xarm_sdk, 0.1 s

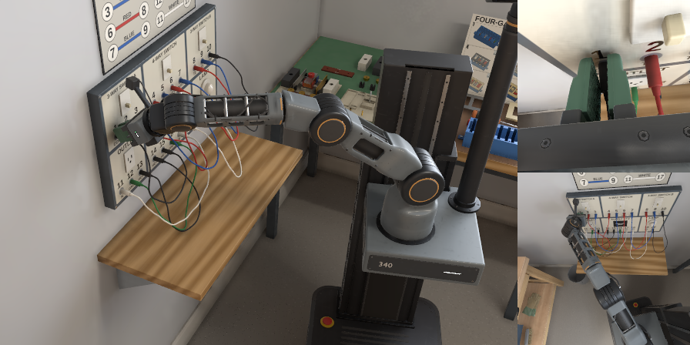R 186 -717 340, -22 -82 -53, -96 27 -1, 11. Base. Camera 1389 -234 1213, -78 -10 -62, -15 99 3
arm.set_servo_cartesian([185.6, -717.2, 339.8, -178.9, -57.8, -106.7])
arm.set_gripper_position(100)
base.move(0.0, 0.0, 0.0)

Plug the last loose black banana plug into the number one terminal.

arm.set_servo_cartesian([186.0, -714.4, 340.6, -179.0, -57.5, -106.4])
arm.set_gripper_position(235)
